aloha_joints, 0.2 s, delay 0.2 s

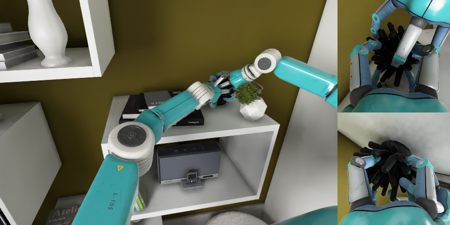R joints 98 63 -70 75 97 -61 -66, 650 -250 413, 65 33 -68, -30 94 17, 70, tips 0 -44 123, 33 0 123, 0 39 123, -67 0 121. L joints 109 6 -78 42 -111 23 -42, 647 -212 419, 70 -68 -24, -65 -74 17, 84, tips 0 42 123, 43 0 124, 0 -55 123, -45 0 123. Torso joints 615. Camera -15 166 689, 87 -23 -44, -27 -96 -2
[1.898, 0.102, -1.356, 0.727, -1.934, 0.404, -0.736, 0.67, 0.000, 0.042, 0.123, 0.043, 0.000, 0.124, 0.000, -0.055, 0.123, -0.045, 0.000, 0.123, 1.715, 1.102, -1.218, 1.314, 1.693, -1.063, -1.160, 0.55, 0.000, -0.044, 0.123, 0.033, 0.000, 0.123, 0.000, 0.039, 0.123, -0.067, 0.000, 0.121, 0.615]

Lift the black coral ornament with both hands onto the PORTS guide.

[1.895, 0.096, -1.355, 0.717, -1.926, 0.395, -0.750, 0.67, 0.000, 0.044, 0.123, 0.038, 0.000, 0.124, 0.000, -0.054, 0.123, -0.039, 0.000, 0.123, 1.711, 1.097, -1.212, 1.304, 1.713, -1.070, -1.176, 0.44, 0.000, -0.025, 0.119, -0.001, 0.002, 0.106, 0.000, 0.005, 0.109, -0.020, 0.002, 0.120, 0.615]
